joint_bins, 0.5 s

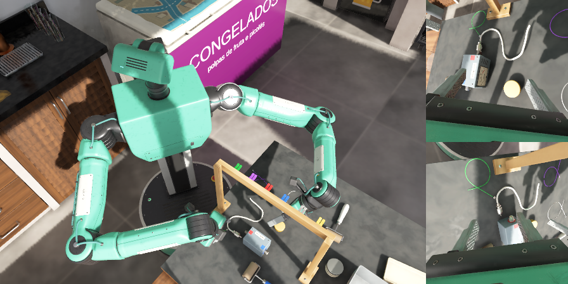R joints 77 19 -76 100 -84 83 -132, 495 68 921, -21 37 -91, -47 77 42, 70. L joints 45 62 -42 104 -67 87 -123, 509 287 891, -18 -65 -74, -44 72 -53, 110. Torso joints 561. Base. Camera 939 -44 2047, -58 15 -80, 32 94 -6

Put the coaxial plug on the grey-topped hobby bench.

128 128 128 128 128 128 128 162 126 132 130 129 130 128 126 255 128 128 128 128
